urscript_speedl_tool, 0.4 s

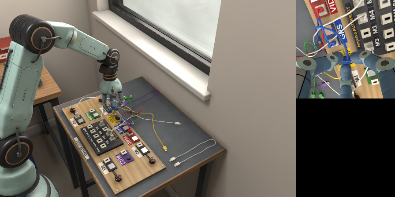R -156 802 975, 3 99 -11, -97 6 25, 12, tips 0 -12 146, 12 9 146, -12 8 145. Base. Camera 934, 0 61 79, 100 0 0

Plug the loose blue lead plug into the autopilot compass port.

speedl(in_tool([0.039, 0.082, 0.023, 0.13, 0.07, -0.50]), a=5)
rq_move(255)
set_thumb([0.000, 0.000, 0.000])
set_index([0.000, 0.000, 0.000])
set_middle([0.000, 0.000, 0.000])
set_base([0.000, 0.000, 0.000])
